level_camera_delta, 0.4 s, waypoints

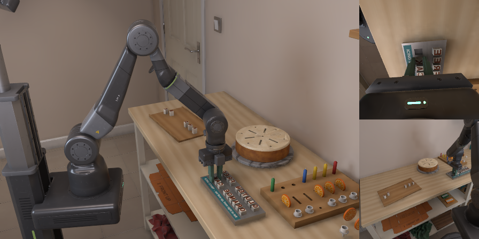R 99 766 1138, 0 100 1, 93 0 36, 19. Base. Camera 802, -2 42 91, 100 4 0

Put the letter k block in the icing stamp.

R500501501500500500515 B500500500
